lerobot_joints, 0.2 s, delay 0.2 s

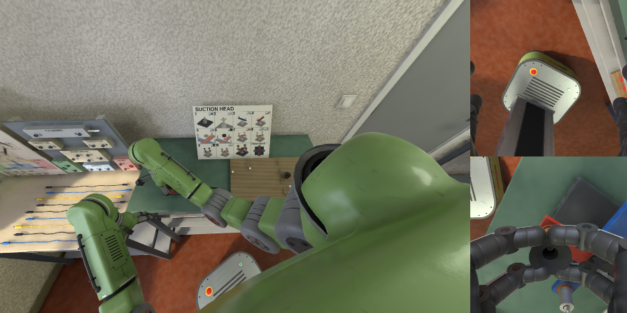R joints -24 23 22 72 108 161 132, 536 8 98, -1 0 -100, 100 1 -1, 0, tips 18 -9 129, 18 7 130, -18 11 130, -18 -6 129. L joints -1 -30 72 69 122 145 -118, 436 191 69, 0 0 -100, 48 -88 0, 126, tips 18 74 147, 18 -74 147, -18 -74 147, -18 74 147. Torso joints 755. Base. Head -35 52. Camera 97 -42 745, 51 -36 -79, -57 -82 0
{"right_j1.pos": -24.4, "right_j2.pos": 23.0, "right_j3.pos": 22.2, "right_j4.pos": 71.9, "right_j5.pos": 107.9, "right_j6.pos": 161.5, "right_j7.pos": 131.7, "right_grip.pos": 0, "right_thumb_x.pos": 18.3, "right_thumb_y.pos": -9.0, "right_thumb_z.pos": 129.1, "right_index_x.pos": 18.4, "right_index_y.pos": 7.0, "right_index_z.pos": 129.7, "right_middle_x.pos": -18.4, "right_middle_y.pos": 11.2, "right_middle_z.pos": 130.0, "right_ring_x.pos": -18.4, "right_ring_y.pos": -6.0, "right_ring_z.pos": 129.1, "left_j1.pos": -1.2, "left_j2.pos": -30.0, "left_j3.pos": 72.0, "left_j4.pos": 69.3, "left_j5.pos": 122.4, "left_j6.pos": 144.7, "left_j7.pos": -117.8, "left_grip.pos": 100, "left_thumb_x.pos": 18.4, "left_thumb_y.pos": 74.0, "left_thumb_z.pos": 146.6, "left_index_x.pos": 18.4, "left_index_y.pos": -74.1, "left_index_z.pos": 146.5, "left_middle_x.pos": -18.4, "left_middle_y.pos": -74.1, "left_middle_z.pos": 146.5, "left_ring_x.pos": -18.4, "left_ring_y.pos": 74.1, "left_ring_z.pos": 146.5, "t1.pos": 755.4, "forward.pos": 0.0, "left.pos": 0.0, "turn_left.pos": 0.0, "pan.pos": -34.9, "tilt.pos": 51.6}

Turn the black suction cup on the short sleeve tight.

{"right_j1.pos": -24.4, "right_j2.pos": 22.1, "right_j3.pos": 22.9, "right_j4.pos": 72.8, "right_j5.pos": 107.5, "right_j6.pos": 161.7, "right_j7.pos": 131.5, "right_grip.pos": 3, "right_thumb_x.pos": 18.3, "right_thumb_y.pos": -11.8, "right_thumb_z.pos": 128.8, "right_index_x.pos": 18.4, "right_index_y.pos": 9.0, "right_index_z.pos": 129.6, "right_middle_x.pos": -18.4, "right_middle_y.pos": 13.6, "right_middle_z.pos": 129.8, "right_ring_x.pos": -18.4, "right_ring_y.pos": -8.2, "right_ring_z.pos": 128.6, "left_j1.pos": -1.2, "left_j2.pos": -30.1, "left_j3.pos": 72.0, "left_j4.pos": 69.4, "left_j5.pos": 122.4, "left_j6.pos": 144.8, "left_j7.pos": -117.7, "left_grip.pos": 100, "left_thumb_x.pos": 18.4, "left_thumb_y.pos": 74.0, "left_thumb_z.pos": 146.6, "left_index_x.pos": 18.4, "left_index_y.pos": -74.1, "left_index_z.pos": 146.5, "left_middle_x.pos": -18.4, "left_middle_y.pos": -74.1, "left_middle_z.pos": 146.5, "left_ring_x.pos": -18.4, "left_ring_y.pos": 74.1, "left_ring_z.pos": 146.5, "t1.pos": 755.4, "forward.pos": 0.0, "left.pos": 0.0, "turn_left.pos": 0.0, "pan.pos": -34.9, "tilt.pos": 51.6}
